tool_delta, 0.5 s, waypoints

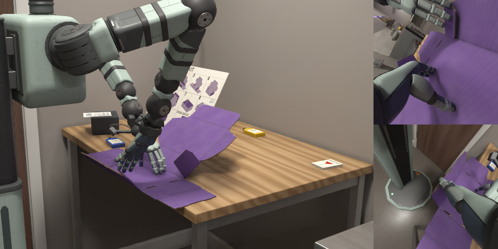R -141 473 1291, 0 88 -47, -57 38 73, 25, tips 47 87 62, 23 121 80, 3 129 86, -15 122 82. L -119 534 1502, 7 100 1, -60 3 80, 81, tips 13 11 103, 18 -89 104, 3 -90 105, -10 -90 102. Base. Camera 1307, 0 25 97, 100 -1 0

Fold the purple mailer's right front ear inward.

R497500501500499501500t500500501i499499503m500500500r500499501 L504503512499501501493t499495501i500500501m502504502r500500500 B500500500
